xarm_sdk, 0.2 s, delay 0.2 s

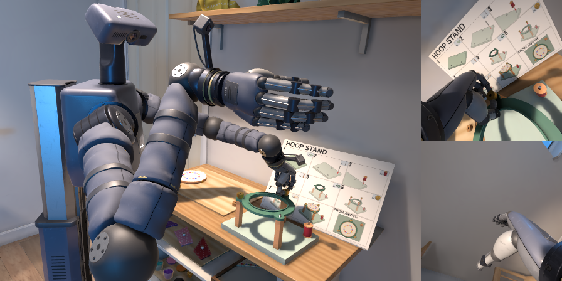R 428 -471 555, 99 -13 0, -13 -99 -7, 96, tips 15 -12 123, 21 106 124, 4 106 125, -13 107 122, -28 104 102. L 613 70 132, 1 1 -100, -76 -65 -1, 10, tips 18 -28 106, 18 -63 108, 7 -44 71, -10 -40 63, -21 -39 57. Base. Camera 227 -932 600, 11 96 -26, 99 -10 4
right.set_servo_cartesian([427.7, -470.6, 554.9, -88.9, -86.1, -98.9])
right.set_gripper_position(850)
right.move_thumb(14.9, -12.0, 123.1)
right.move_index(21.1, 105.7, 124.2)
right.move_middle(3.9, 106.4, 125.3)
right.move_ring(-12.6, 106.7, 121.6)
right.move_little(-28.2, 104.4, 102.2)
left.set_servo_cartesian([612.7, 70.3, 131.8, -179.5, 0.0, -49.1])
left.set_gripper_position(90)
left.move_thumb(18.0, -28.5, 106.0)
left.move_index(18.4, -63.4, 107.6)
left.move_middle(6.6, -43.9, 71.3)
left.move_ring(-9.6, -40.2, 63.1)
left.move_little(-20.9, -39.1, 57.2)
base.move(0.0, 0.0, 0.0)

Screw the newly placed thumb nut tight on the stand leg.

right.set_servo_cartesian([427.7, -469.6, 555.2, -88.8, -86.2, -99.0])
left.set_servo_cartesian([614.2, 71.6, 130.8, -180.1, 0.4, -96.2])
left.set_gripper_position(0)
left.move_thumb(17.6, -37.2, 102.9)
left.move_index(19.0, -53.4, 103.4)
left.move_middle(6.6, -44.0, 66.4)
left.move_ring(-9.5, -40.2, 58.2)
left.move_little(-20.7, -39.8, 53.3)
